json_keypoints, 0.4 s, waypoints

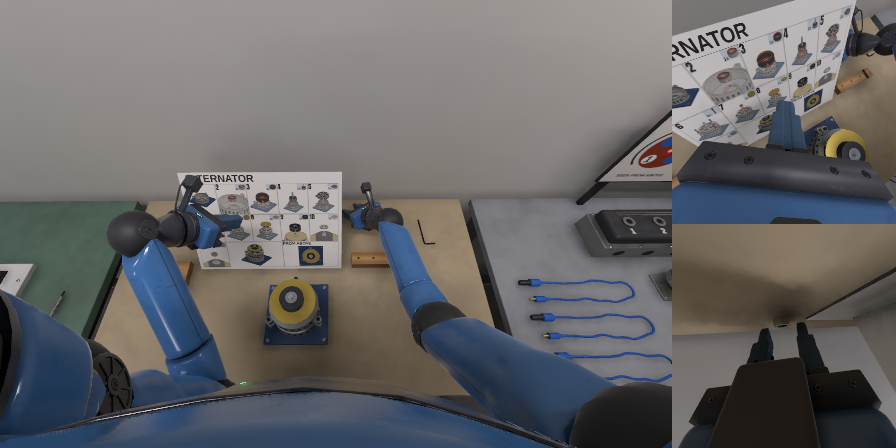R 675 0 27, 59 45 -67, -60 80 0, 34. L 456 264 267, 59 -38 -71, -53 -85 1, 0. Base. Camera 99 5 849, 53 4 -84, 8 -100 0
{"right": {"points": [603.5, -54.0, 107.0, 691.0, -21.5, 26.9, 658.8, 21.3, 27.0]}, "left": {"points": [385.0, 309.3, 352.0, 450.9, 255.5, 266.7, 461.5, 272.4, 266.6]}, "base": [0.0, 0.0, 0.000]}

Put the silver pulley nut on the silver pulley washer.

{"right": {"points": [602.9, -53.9, 99.2, 690.4, -21.5, 19.1, 658.2, 21.3, 19.2]}, "left": {"points": [385.0, 309.2, 352.0, 450.8, 255.3, 266.8, 461.5, 272.4, 266.6]}, "base": [-0.1, 0.1, 0.000]}
